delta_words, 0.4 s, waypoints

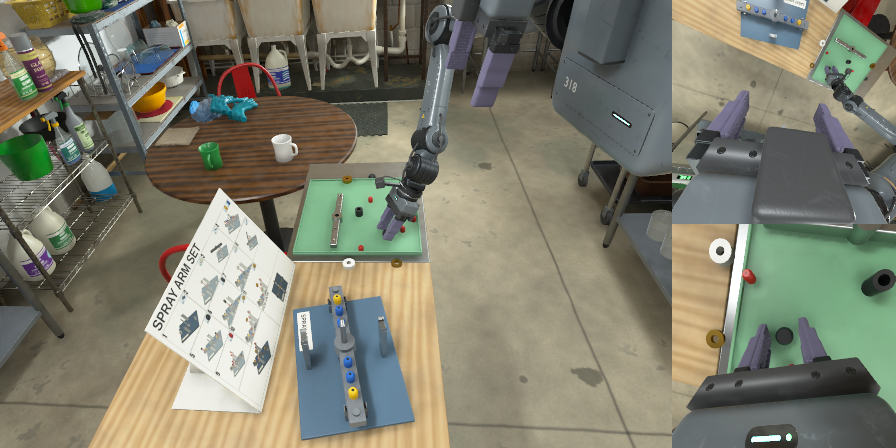R 75 811 959, -48 87 -13, -25 0 97, 41. L 163 233 586, -17 98 11, -13 -13 98, 94. Base. Camera 1687, -5 63 78, 100 8 0

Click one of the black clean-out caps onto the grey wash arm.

R near 1 tipaway 0 close 40 L right 0 B500500500
